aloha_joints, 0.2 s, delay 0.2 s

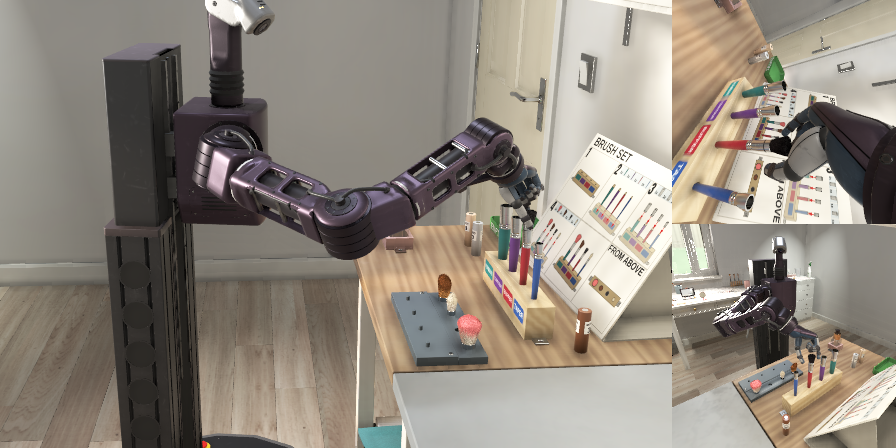R joints 77 46 -53 85 91 -69 -58, 606 -169 186, 50 -2 -86, 14 99 5, 29, tips 12 11 105, 13 68 106, 5 37 62, -8 34 55, -18 33 50. Torso joints 558. Base. Camera 351 -1564 637, -5 95 -32, 100 6 1
[1.345, 0.798, -0.931, 1.479, 1.584, -1.202, -1.011, 0.36, 0.012, 0.011, 0.105, 0.013, 0.068, 0.106, 0.005, 0.037, 0.062, -0.008, 0.034, 0.055, -0.018, 0.033, 0.050, 0.558, 0.000, 0.000, 0.000]

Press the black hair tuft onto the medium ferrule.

[1.445, 0.768, -1.060, 1.409, 1.574, -1.255, -0.831, 0.36, 0.013, 0.011, 0.105, 0.013, 0.068, 0.106, 0.005, 0.036, 0.062, -0.008, 0.034, 0.055, -0.018, 0.033, 0.050, 0.558, 0.000, 0.000, 0.000]
